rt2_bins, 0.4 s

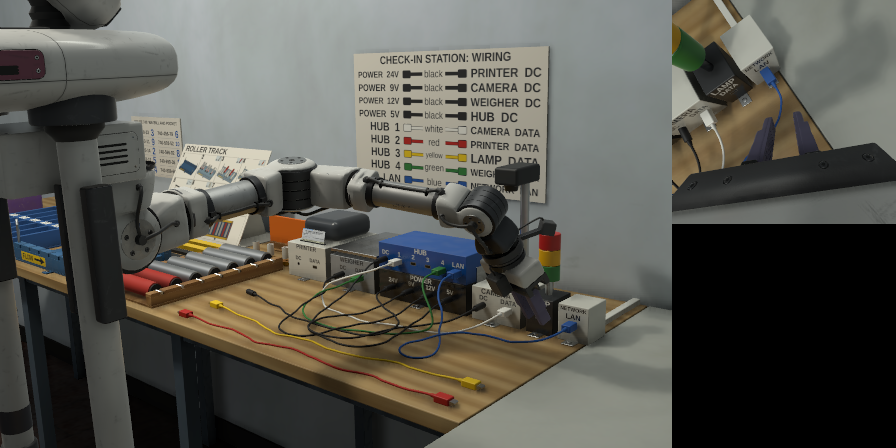R 790 -402 80, 47 -18 -86, -38 -93 -1, 27. Base. Camera -360 -1030 523, 71 67 -21, 68 -73 -4

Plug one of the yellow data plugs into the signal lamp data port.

0 96 139 127 128 128 72 193 128 128 128
